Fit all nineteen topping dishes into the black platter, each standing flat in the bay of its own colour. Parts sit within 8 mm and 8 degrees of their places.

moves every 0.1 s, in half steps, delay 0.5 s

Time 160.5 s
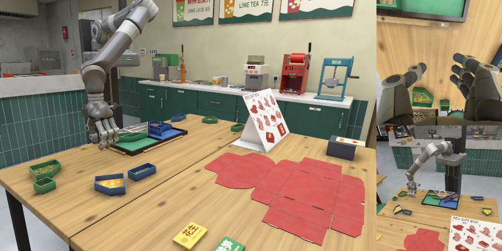C517 R406589481503600499583496444061t500456676i530541679m500541678r470541678e444455540

R457508402498498501500
R462512413
R469518428497498500500
R476522445
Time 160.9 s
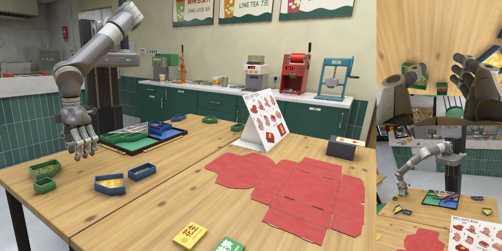C517 R394589455503600499584497446061t500456676i530541679m500541678r470541678e428466526

R488520464496498498500
R498510484
hold
hold
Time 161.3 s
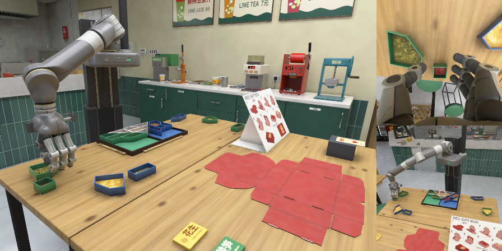C517 R384591434502600500585499447061t500456676i530541679m500541678r470541678e408481518

R500500500
hold
hold
hold
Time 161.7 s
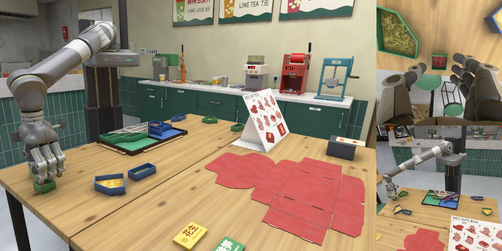C517 R381595428502600499585498448061t500456676i530541679m500541678r470541678e401486517

R500510500
R498520501
R498528501
R500530500
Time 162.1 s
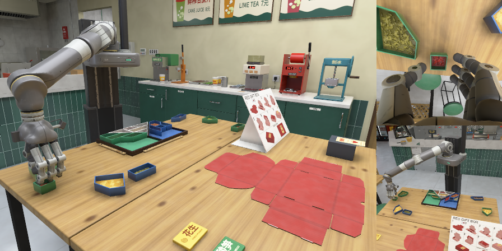C517 R381595428502600498585497448061t500456676i530541679m500541678r470541678e401486517

R500526500
R500518500
hold
R500502500
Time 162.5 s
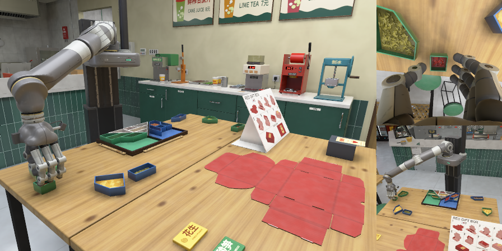C517 R381597428502600498585497448061t500456676i530541679m500541678r470541678e400487517

hold
Rt500505500i500495500m500496500r500496500
Rt500512500i500487500m500488500r500488500
Rt500513500m500488500r500488500
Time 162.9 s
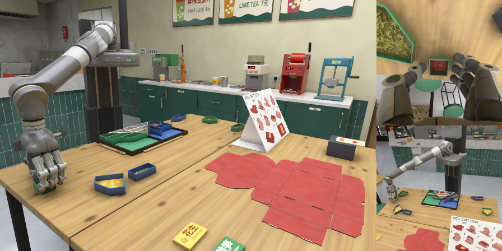C517 R381603428502600499585497448061t500456676i530541679m500541678r470541678e397492518

Rt500504499i500498499m500498500r500499500
Rt500505498i500499499m500498499r500500499
Rt500509497i500497498m500496498r500498499
Ri500495499m500494499r500496499
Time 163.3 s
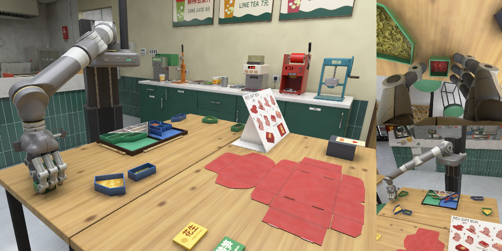C517 R381603428502600498585497448053t500460676i530536679m500537678r470537678e397492518

Rt500509498i500494499m500493498r500495499
hold
Ri500495499
hold
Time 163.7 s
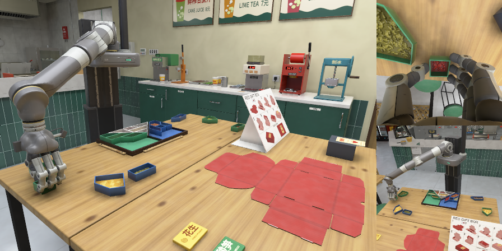C517 R381603428502600498585497448045t500466676i530532678m500534678r470533678e397492518

R500498500
R500486500
R500472500
R502452499
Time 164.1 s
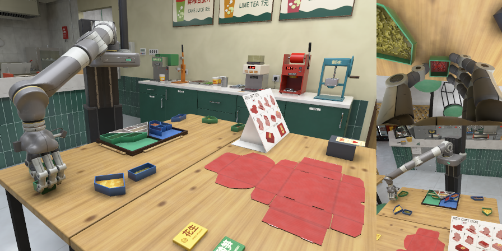C517 R381603428502600498585497448044t500466675i530531678m500533678r470531677e397492518

R501440502e532460499
R507452510e538458504
R514476522e543466508
R527486542503502500500
R540486563
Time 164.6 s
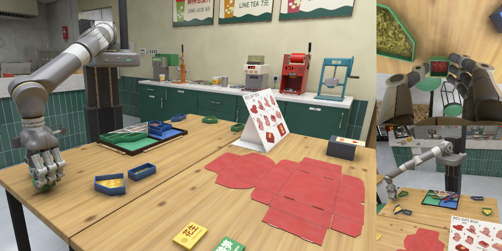C517 R381597428502600498585497448044t500466675i530531678m500533678r470531677e400487517

R554490582500502500500
R562496596500504500500e600446547
R567500605501504502500
R570500610
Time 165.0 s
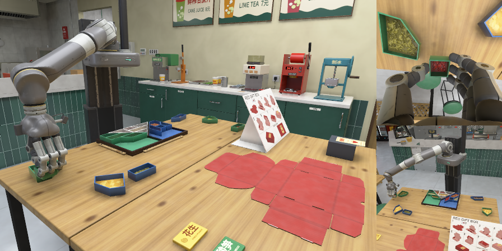C517 R384590433503600498585497447044t500466675i530531678m500533678r470531677e411478519

R574500615503502500500e581450564
R574498615503504500500e579458571
R575500613503504500500e575464576
R575500613503504500500
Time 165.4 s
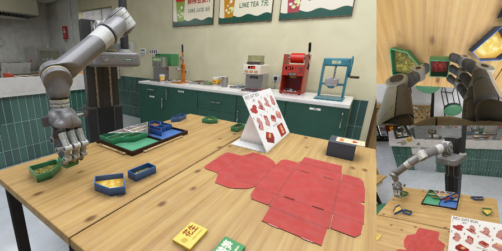C517 R397588453503600497584496445044t500466675i530531678m500533678r470531677e432465529

R574502615
R573502613503502500500e557470585
R565504603501504502500e550480583
R559506591e540486573
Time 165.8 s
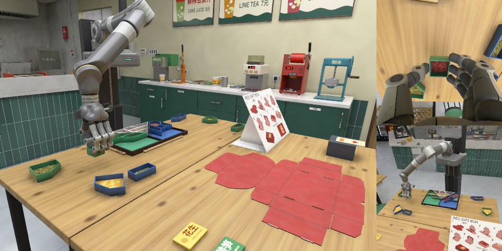C517 R413588478503600497582496444044t500466675i530531678m500533678r470531677e449454544

R545508569e528488557
R529510548e516498535
R516516528
R507524510502502499500
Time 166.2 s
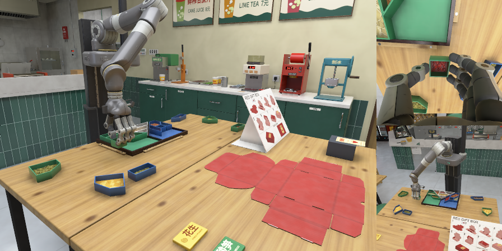C517 R429589502502600497581497441044t500466675i530531678m500533678r470531677e462448563

R500526500
R499520498502500499500
R500510500
hold
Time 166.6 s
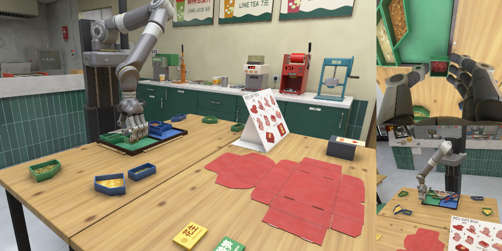C517 R436591514502600498581497441044t500466675i530531678m500533678r470531677e466447572

hold
hold
hold
R500502500498500501500
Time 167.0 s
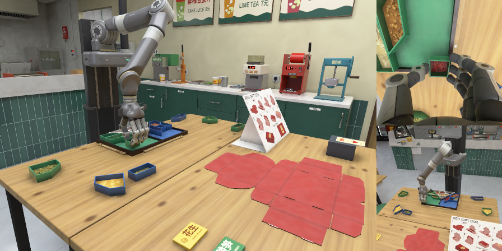C517 R436596514502600499580497441044t500466675i530531678m500533678r470531677e466450570

R500506500
R500510500
R500512497
R501512494
R501510494
R501510494
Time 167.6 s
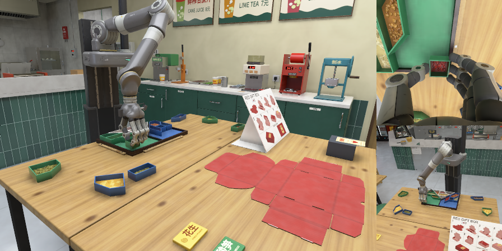C517 R436596514502600498580497441044t500466675i530531678m500533678r470531677e466451570

R500508497
R500504500
hold
hold
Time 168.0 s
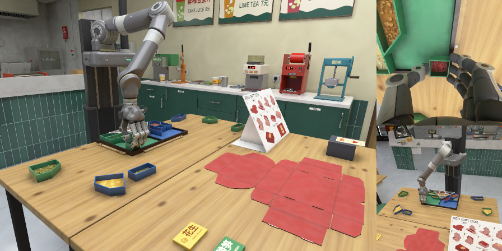C517 R437599513502600498580497441044t500466675i530531678m500533678r470531677e466453569

Rt500505499i500498500m500497500r500498500
Rt500499500i500499500m500499500r500499500
Rt500498500i500502500m500501500r500502500
Rt500497500i500503500m500503500r500503500
Rt500497500i500504500m500504500r500504500
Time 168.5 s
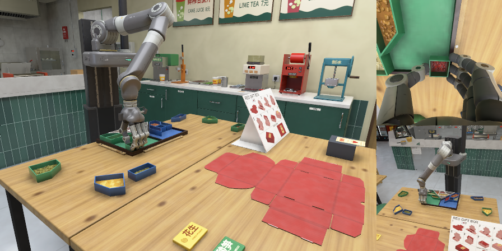C517 R436600513502600498580497441044t500466676i530531678m500533678r470531677e466454569

Rt500497500i500504500m500504500r500504500
Ri500504500m500502500r500503500
Rt500498500i500503500m500501500r500503500
Ri500502500
Rm500501500
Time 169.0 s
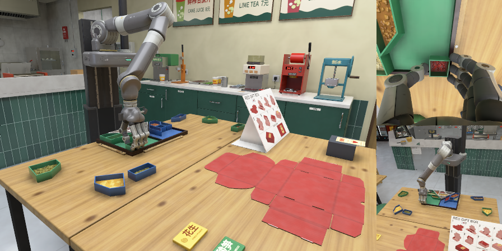C517 R437600513502600498580497441050t500462676i530533678m500536678r470534678e466454569

Ri500501500
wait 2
R500494500
R500486500
R500474500
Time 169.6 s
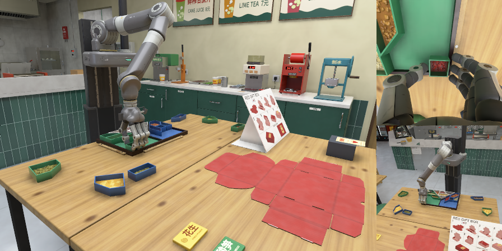C517 R437600513502600498580497441055t500460676i530538678m500538678r470538678e466454569

R499466498t500496500i500503500m500503500r500503500
R503468490e500482510
R507476480i500503500
R517478462
R524478439500502500500
R530486417500504500500
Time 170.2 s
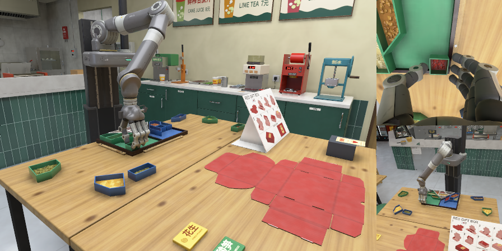C517 R437596513502600498580497441055t500460676i530538678m500538678r470538678e466450570

R537496402500506500500e491540464
R541500394e488552457
R541502394499504498500e484554455
R541504394499504498500e476558448
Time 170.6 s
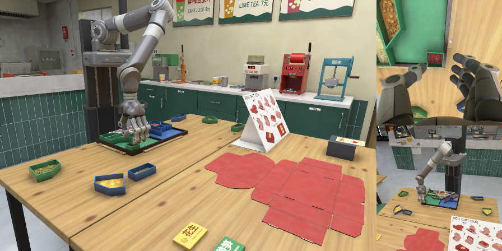C517 R439590506502600498580497440061t500457676i530541678m500541678r470540678e465449569

R540506397499504498500e470560447
R536510405499504498500
R530514420498504497500
R521520442
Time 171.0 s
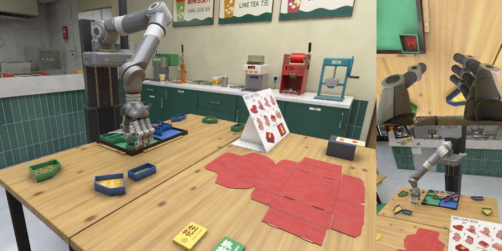C517 R448589485501600498578498438061t500456676i530541678m500541678r470541678e462459560

R516522461
R510516480
hold
hold
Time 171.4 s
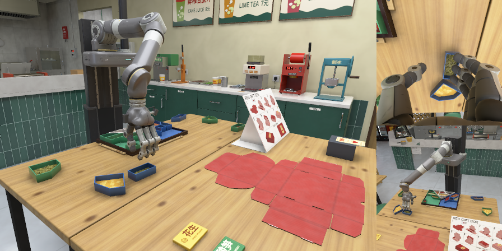C517 R456591463501600499576499435061t500456676i530541678m500541678r470541678e454472548

hold
hold
R500510500500502500500
R498520501
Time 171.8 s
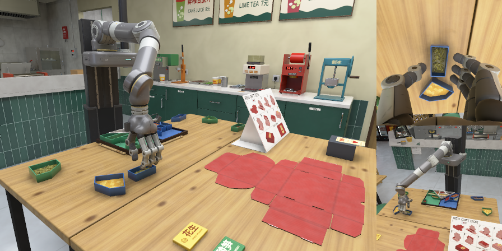C517 R459595456502600498576498435061t500456676i530541678m500541678r470541678e451478544

R498528501
R498530501
R500524500
R500516500
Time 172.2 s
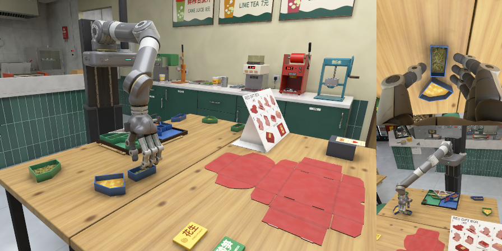C517 R459595456502600498576497435061t500456676i530541678m500541678r470541678e451478544

hold
R500502500
hold
Rt500504500i500496500m500496500r500496500
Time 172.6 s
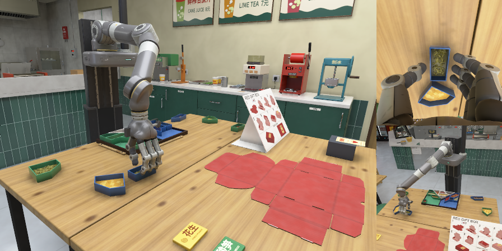C517 R458601457502600498575497434061t500456676i530541678m500541678r470541678e449482543

Rt500512500i500488500m500488500r500489500
Ri500488500m500488500r500489500
Rt500501500i500499500m500499500r500500501
Rt500503499i500500499m500500499r500499500
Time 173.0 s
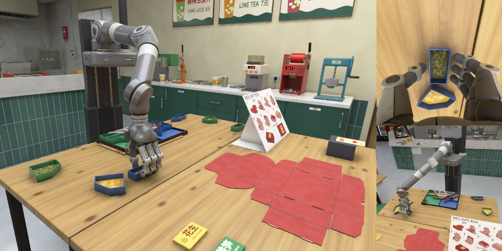C517 R458602457502600498575497434061t500456676i530541678m500541678r470541678e449483543

Rt500507498i500498499m500498499r500498499
Rt500510498i500495499m500495499r500495499
hold
Rt500509498i500495499m500495499r500495499
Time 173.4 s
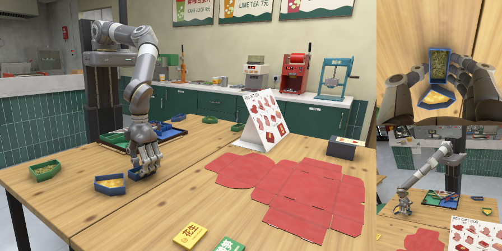C517 R458602457502600498575497434047t500464676i530534678m500534678r470534678e449483543

Rm500494499
hold
R500498500i500495499r500495499
R500486500e508498507
R500472500e510486507
R501452502
R501440504
R501452512500496500500
R504476522501492502500
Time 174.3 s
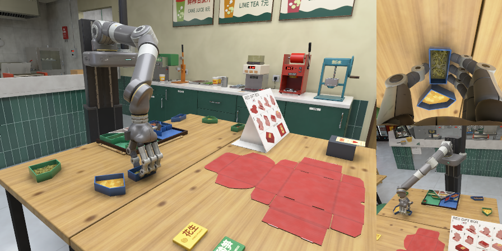C517 R458601456502600498575497434044t500465675i530533678m500533678r470533678e449483543

R509486546501484502500
R513488568501476502500
R519490596500466500500e544446562
R521496614500458500500e545444574
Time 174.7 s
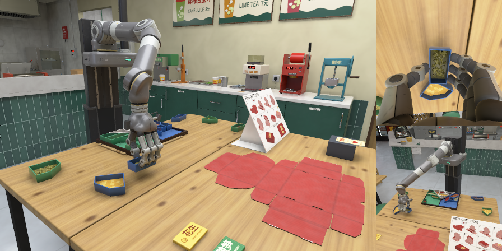C517 R458591458503600497576496435044t500465675i530533678m500533678r470533678e453474546

R524500622501456502500
R524500622501456502500
R524498622501456502500
R523498623501458502500e520450570
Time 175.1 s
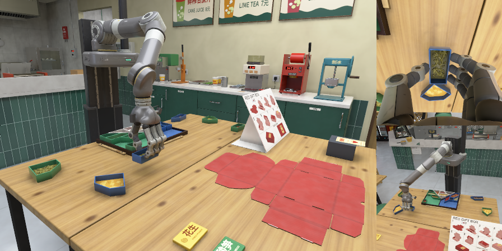C517 R461588472503600498586496450044t500465675i530533678m500533678r470533678e460464555

R524500622501458502500e517458570
R524500622501456502500e511458564
R524500622503456500500e507458562
R523500620503456500500
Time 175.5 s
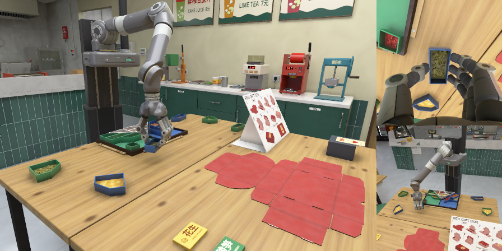C517 R467588499504600498598496481044t500465675i530533678m500533678r470533678e467450571

R524500622501456502500
R523500623501458502500
R523498623501458502500e498470564
R523498620501456502500e498476567
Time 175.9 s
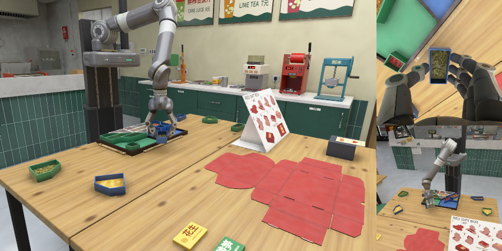C517 R472588526504600500599496515044t500465675i530533678m500533678r470533678e469440586

R524502622500456500500e497480565
R523504620502458499500e495482564
R521504607503462500500e495488556
R517504590501468502500
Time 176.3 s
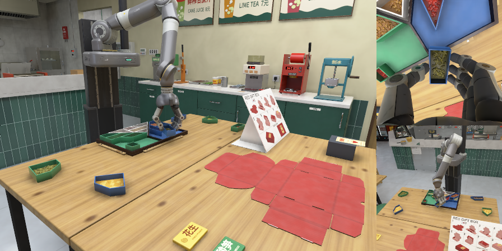C517 R477588553503600501589497546044t500465675i530533678m500532678r470533678e469432599

R512508566501476502500
R506510545502484499500
R504506522502492499500
hold
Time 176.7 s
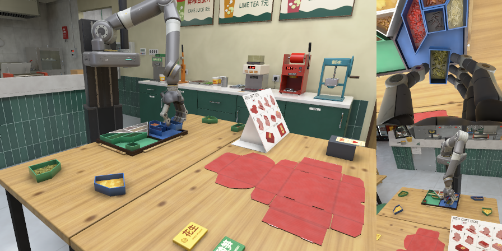C517 R482589578502600502569497572044t500465675i530533678m500532678r470533678e468429613

hold
hold
hold
R499500498
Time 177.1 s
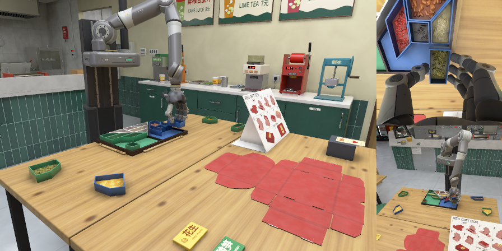C517 R484591589502600503560497580044t500465675i530533678m500533678r470533678e468429618

R499502498
R500508500
R500514500
R496518498
R495520496e509518496
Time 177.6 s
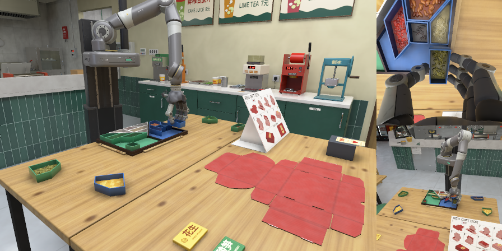C517 R484591589502600503559497580044t500465675i530533678m500532678r470533678e468429618

R497520500e509520498
R500520503e508518494
R502516503e505514494
R502512503e504510499
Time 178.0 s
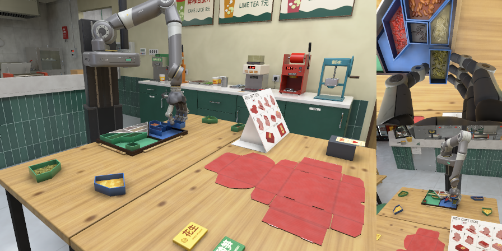C517 R484593589502600503559497580044t500465675i530533678m500532678r470533678e469431616

R501508502e503508498
R501506502
R500504500
hold
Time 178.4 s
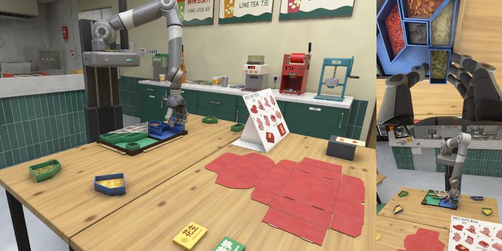C517 R483598589502600503559497580044t500465675i530533678m500532678r470533678e471435615

hold
Rt500507498i500496499m500496499r500496499
Rt500502500i500499500m500499500r500499500
Rt500499500i500501500m500501500r500501500
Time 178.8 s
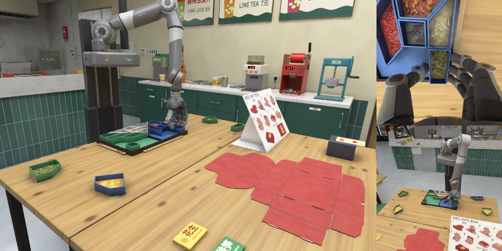C517 R484600589502600503559497580044t500465675i530533678m500532678r470533678e471436615

Rt500498500i500502500m500502500r500502500
Rt500497500i500504500m500503500r500504500
Rt500497500m500504500r500504500
Ri500503500m500503500
Rt500498500m500502500
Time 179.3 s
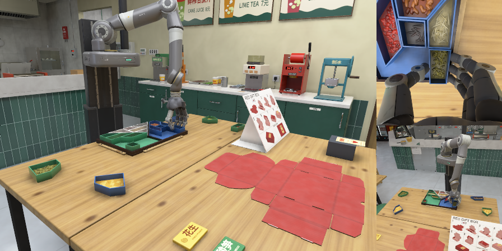C517 R484600589502600503559497580047t500464676i530534678m500533678r470534678e471436615

R500498500r500501500
R500490500i500501500m500501500
R500480500t500499500
R499468498
R497460500
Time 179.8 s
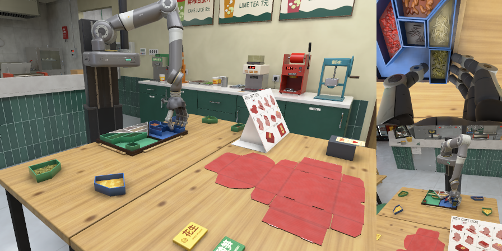C517 R484600589502600503559497580053t500461676i530537678m500537678r470538678e471436615

R498464501
R498474501
R500488500
hold
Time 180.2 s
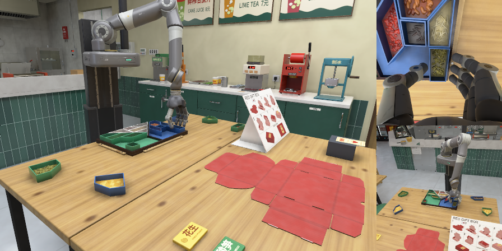C517 R484595589502600503559497580055t500460676i530538678m500538678r470538678e470432616

hold
hold
B501500500
B508500500
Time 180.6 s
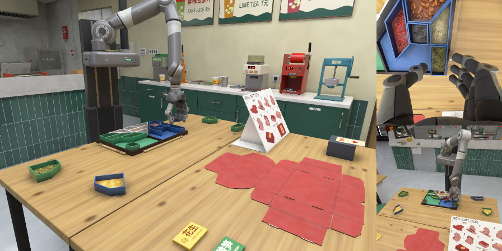C517 R484590590502600503559496580055t500460676i530538678m500538678r470538678e467427618

B519500500
B525500500
B519500500
hold
R495496506
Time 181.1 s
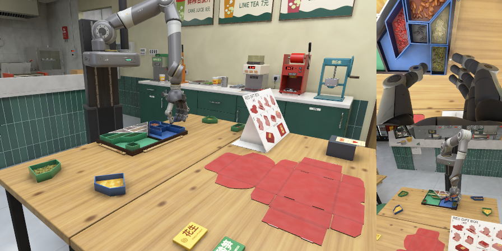C517 R484590589502600503559497580055t500460676i530538678m500538678r470538678e468428617

hold
hold
hold
hold
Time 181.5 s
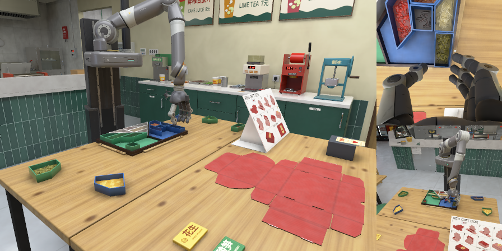C517 R489590581502600503559496580055t500460676i530538678m500538678r470538678e472428610

hold
hold
hold
R497498490500502500500t500507500i500493500m500493500r500493500
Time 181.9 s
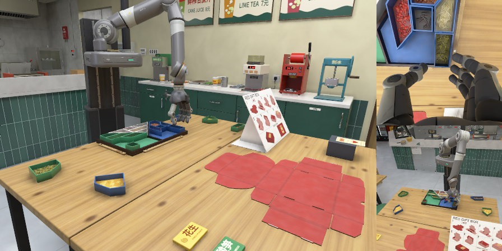C517 R489590582502600503559497580055t500460676i530538678m500538678r470538678e472428611

R492498476t500512500i500488500m500488500r500488500
R485498454500506500500t500512500i500488500m500488500r500488500
R481498432500508500500t500512500i500488500m500488500r500488500
R473498405498512501500t500504500i500498500m500498500r500498500e502506443
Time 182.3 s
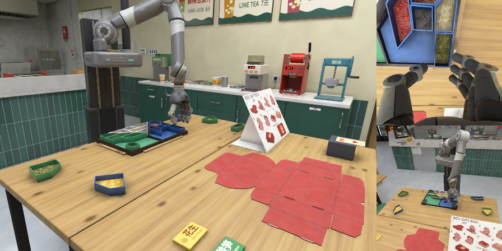C517 R489590582502600503559497580055t500460676i530538678m500538678r470538678e472428611

R466500385498514501500t500503500i500499500m500498500r500498500e502512433
R463500378498516501500t500503500i500497500m500497500r500497500e500516427
R462500376498516501500t500504500i500495500m500495500r500495500e497518427
R466500378498514501500t500504500m500495500r500495500e496520428
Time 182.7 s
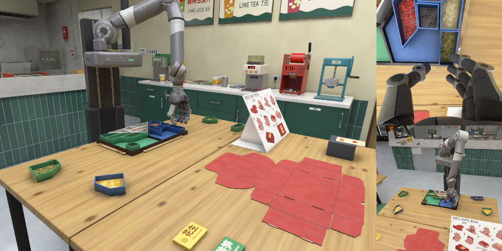C517 R486589575502600503562497578033t500470676i530527678m500527678r470527678e472427603

R463500378498514501500t500502500i500499500m500499500r500499500e495524431
R463500378498516501500t500505498i500498499m500498499r500497499e494528432
R465500376498516501500t500501500i500499500m500499500r500499500e491530434
R465498376498516501500t500504499i500498500m500497500r500497500e488534434
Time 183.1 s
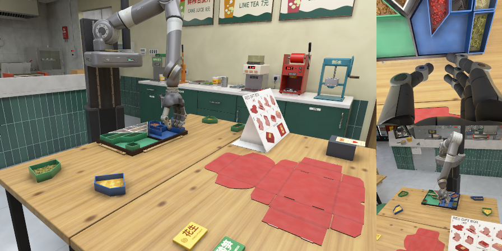C517 R479589550501600502570498571024t500475676i530523678m500522678r470522678e472431588

R464500379498514501500t500506498i500497499m500496499r500496499e486536435
R466500378498514501500t500498501i500501500m500501500r500501500e483538435
R465500376498516501500t500498501i500500501m500502500r500502500e481542434
R465500376497516500500i500501501m500502501e477548432
